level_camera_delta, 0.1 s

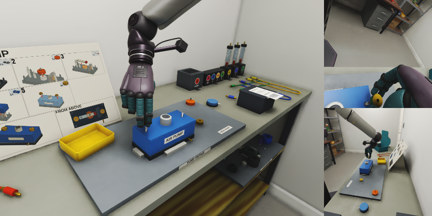R -31 252 439, 0 100 0, 2 0 -100, 18, tips 14 29 124, 24 61 125, 6 64 125, -10 41 61, -22 40 55. Camera 369, 2 45 90, 100 -5 0

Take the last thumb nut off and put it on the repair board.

R486499483500523500485t501502499i500498499m500497499r500500500l500500500
